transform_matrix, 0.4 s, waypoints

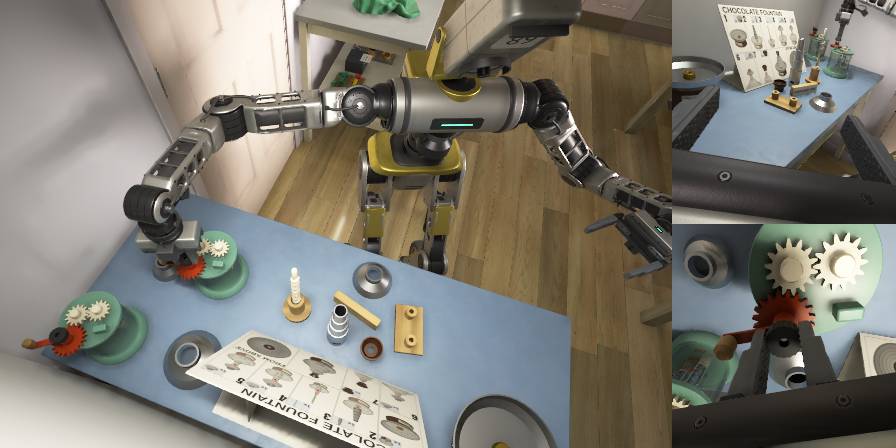R 345 -613 180, 0 0 -100, 0 100 0, 27. L 393 307 236, 27 -96 -7, -96 -26 -8, 110. Base. Camera 721 -334 926, -52 6 -85, 6 100 4
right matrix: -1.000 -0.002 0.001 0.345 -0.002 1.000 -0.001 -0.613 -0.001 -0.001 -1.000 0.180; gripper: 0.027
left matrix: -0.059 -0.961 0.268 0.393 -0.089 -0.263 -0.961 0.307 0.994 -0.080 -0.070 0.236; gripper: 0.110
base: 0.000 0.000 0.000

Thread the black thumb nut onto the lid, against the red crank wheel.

right matrix: -0.999 0.038 0.001 0.345 0.038 0.999 -0.002 -0.613 -0.001 -0.002 -1.000 0.180; gripper: 0.017
left matrix: -0.059 -0.961 0.268 0.394 -0.089 -0.263 -0.961 0.306 0.994 -0.080 -0.070 0.237
